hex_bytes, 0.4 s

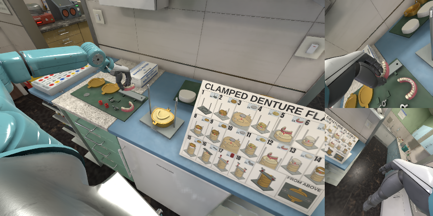R 490 93 -226, 0 100 0, 64 0 77, 96, tips 15 -12 123, 21 106 124, 4 106 125. L -186 410 580, 0 100 0, -48 -1 -88, 13, tips 15 -30 125, 24 -59 125, 7 -58 125. Base. Head 40 44. Camera 527, 0 70 72, 100 0 0

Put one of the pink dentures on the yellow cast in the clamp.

800800800800800800000800800800800800800800800800C4962579280980A803FFF800800800800800800800800800800800800800800
